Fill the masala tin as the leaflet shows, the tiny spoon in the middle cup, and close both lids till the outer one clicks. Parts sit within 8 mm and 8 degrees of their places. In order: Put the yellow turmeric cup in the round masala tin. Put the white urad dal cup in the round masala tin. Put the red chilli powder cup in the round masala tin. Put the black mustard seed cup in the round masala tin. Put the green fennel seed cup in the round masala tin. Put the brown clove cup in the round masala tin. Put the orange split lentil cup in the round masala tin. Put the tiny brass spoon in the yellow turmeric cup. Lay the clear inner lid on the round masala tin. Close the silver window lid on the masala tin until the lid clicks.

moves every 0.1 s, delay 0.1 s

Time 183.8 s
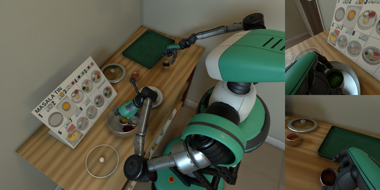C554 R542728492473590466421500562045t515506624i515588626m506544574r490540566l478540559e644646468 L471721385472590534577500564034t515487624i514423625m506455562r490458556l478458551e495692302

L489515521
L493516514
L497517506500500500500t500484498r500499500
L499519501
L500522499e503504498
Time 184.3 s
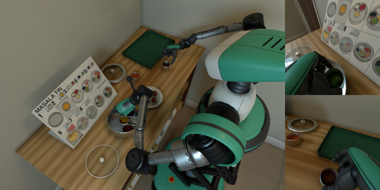C554 R542728492473590466421500562045t515506624i515588626m506544574r490540566l478540559e644646468 L466729393472590533577500564034t515487624i514423625m506455562r490458556l478458551e497695309

L500523499e503503498
L500520500
L501512500
hold
hold
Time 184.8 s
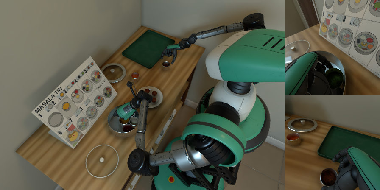C554 R542728492473590466421500562045t515506624i515588626m506544574r490540566l478540559e644646468 L466739393472590533577500564034t514487624i514423625m506455562r490457556l478458551e498697309

hold
R498506500 Lt500488499i501512499
R496513500 L500502499t500496500i500504500
R497519501 Lt500501500i500499500
R498520501t500504500i500498500 Lt500501500i500499500
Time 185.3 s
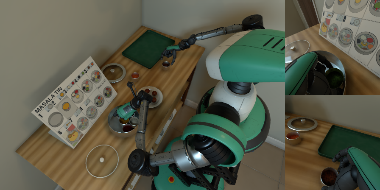C554 R541731492473590466421500562045t515506624i515588626m506544574r490540566l478540559e644649469 L466739393472590534577500564034t515488624i515422625m506455562r490457556l478458551e498697309

R499518500500500499500t500506500i500496500 Lt500502500i500498500
R500514499i500496500 L500499500t500502500
R500508499t500504500i499496500 L500492500
Rt500504500i500495500 L500485500i500498500m500500501r500500501l500500501
L500477499t500499500m500501505r500500503l500502504
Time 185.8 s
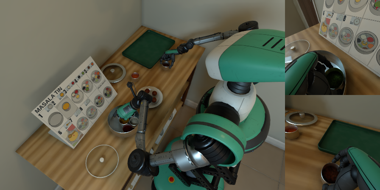C554 R541740492474590465421501562038t515511624i515584626m506544574r490540566l478540559e643657469 L466739393472590533577500564038t515490624i514420625m506455562r490457556l478458551e498697309

Rt500503500i500495500 L500474500t500498500m500502507r500501503l500501503
Rt500501500i500498500 L500477500m500502508r500502506l501502505
Rt501507499i501493499m500500499r500500498l501500499 L500483500m500500506r500501504l500500503e494494502
Rt501513499i501488499m500500497r500500497l501500497 L500491500m500499504r500500504l500500503
Rt501514498i501486498 Lr500500502l500500502
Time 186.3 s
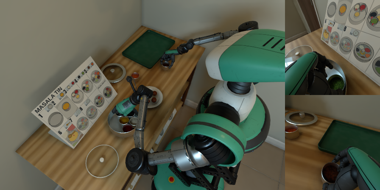C554 R541740492474590466421501562034t515513624i515580625m506544574r490540566l479540559e643657469 L466727393472590533577500564037t515489624i514418625m506457571r490459562l478460556e496694309

Rt501515498i501485498m500500497r500500497l500500498 Lm500500502r500500502
Rt501515498i501484498m500500497r500500497l500500498 Lm500500501r500500502
R501498500m500500497l500500498 L500498499r500500502l501500501
R500488500m500500497r500500497l501501498 L497491493501503501500r500501501
R498477497 L492482485502506501500
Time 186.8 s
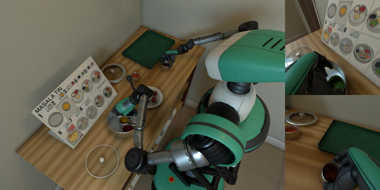C554 R541739492474590466422501562032t515514624i515579625m506544569r490540561l479540555e643657469 L466727393472590533577500564037t515489624i514418625m506456574r490459565l478460558e495693309

R489474483m500500497r500501497l500501498 L487472476503510502500l500501501
R481478466 L483465469503513502500
R475485456t500515498m500500497r500501498l500500498 L481463465504514502500e497471444
R472490453 L481463464504514502500e502466442
R471494452499501500500 L480464464504514502500e509463441
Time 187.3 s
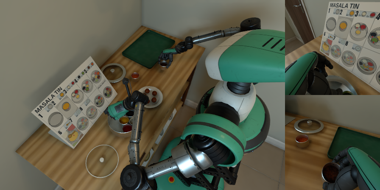C554 R534729481474590466422501562032t515514624i515579625m506544565r490541558l479541552e643653469 L459712380476587543587500549037t515489624i514418625m506456574r490460566l479461560e493684288

R472493453499502501500m500501499r499501499l500501499 L479466463505514502500e516457441
R473491453500503501500 L478469460505514501500e524453442
R473489452500503500500 L477471458505515501500
R474488451500504500500r500502499 L477474458505515501500
R475488451501504500500 L477478459505513501500
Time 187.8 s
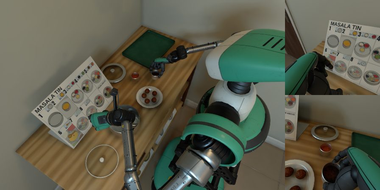C554 R518725455472590466424501565033t515514624i515579625m506545563r490542556l478542551e635674467 L448694360487583555597500524037t515489624i514418625m506456574r490460566l479461560e502661258

R475487452501505500500 L480483466504510500500
R475487452500506500500 L485488475503507500500
R475489452500507500500 L491494487502504500500
R474491452500509500500e447530475 L497499495
R472493452500511500500e444526471
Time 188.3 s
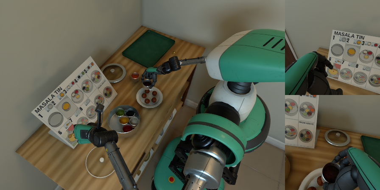C554 R504719430468590470432500573033t515514624i515579625m506545563r490543556l478542551e614697458 L439686346496579561600500507037t515489624i514418625m506456574r490460566l479461560e514643247

R471495453500512500500e444521465
R471497453500513501500e445516459
R470499453501515501500e447510455
R470502453501516500500e449504451
R469503454500517500500e452498448
